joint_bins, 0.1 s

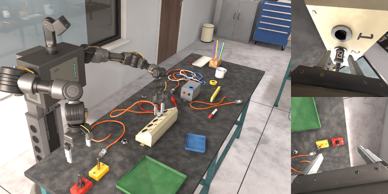R joints 129 36 -132 86 -75 31 132, 564 -386 290, 0 0 -100, 0 -100 0, 110. L joints 61 58 -67 81 -54 19 -5, 598 348 83, 31 -65 -69, 80 -22 56, 54. Torso joints 780. Base. Camera 1205 -1030 1091, -40 76 -51, 87 48 4

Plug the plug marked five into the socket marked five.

128 128 128 129 128 128 128 255 128 129 128 129 128 128 128 126 128 128 128 128
